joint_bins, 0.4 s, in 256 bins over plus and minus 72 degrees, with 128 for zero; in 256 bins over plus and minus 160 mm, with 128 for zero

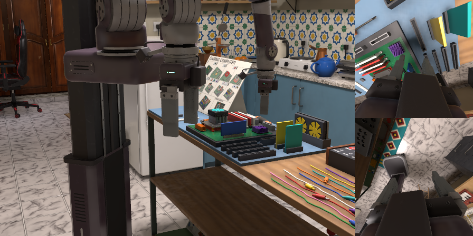R joints 39 -1 54 100 0 27 -39, 292 -377 296, 0 0 -100, 0 -100 0, 94. L joints 52 48 30 90 -2 11 -41, 286 482 142, 0 1 -100, 17 -99 -1, 48. Torso joints 918. Base. Camera 608 -1157 512, -37 90 -24, 92 38 -1

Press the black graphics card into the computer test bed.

128 128 128 128 128 128 128 255 117 147 111 97 127 158 88 130 128 128 128 128
